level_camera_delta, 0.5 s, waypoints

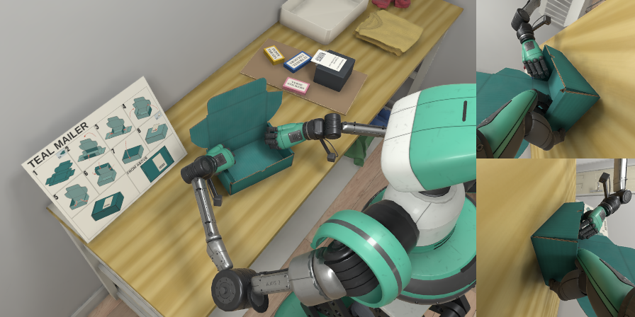R 140 1120 897, -39 66 65, -86 1 -52, 6, tips 16 41 123, 21 63 124, 4 63 125, -12 62 122, -28 63 109. L -46 1116 777, -21 87 46, -85 8 -53, 30, tips 15 -26 124, 21 -72 125, 4 -70 125, -12 -68 122, -28 -71 109. Base. Camera 1149, 1 81 59, 100 -1 0

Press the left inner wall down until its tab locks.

R501504501500499501494t500508497i500499500m500498499r500499500l500500500 L490510501509498513479t501487497i500510498m500508498r500505500l500506500 B500500500
